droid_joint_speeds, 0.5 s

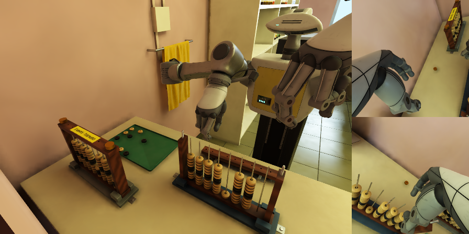R joints 88 41 -58 115 64 -95 77, 630 -6 252, 0 0 -100, 99 17 0, 23, tips 15 24 123, 17 77 124, 7 47 78, -11 44 69. L joints 97 58 -46 84 91 -91 21, 702 211 433, 0 0 -100, -87 50 0, 54, tips 13 -16 134, 26 -86 135, 6 -86 135, -11 -44 71. Torso joints 592. Base. Camera 1015 250 577, -59 -64 -49, -71 70 -6

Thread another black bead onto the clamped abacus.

[-0.18, 0.43, 0.18, 0.18, 0.13, 0.09, -0.24, 0.78, 0.000, 0.001, -0.002, 0.000, 0.000, 0.000, 0.000, 0.000, 0.002, 0.000, -0.001, 0.002, 0.00, 0.00, 0.00, 0.00, 0.00, 0.00, 0.00, 0.48, 0.000, 0.000, 0.000, 0.000, 0.000, 0.000, 0.000, 0.000, 0.000, 0.000, 0.000, 0.000, 0.000, 0.000, 0.000, 0.000]
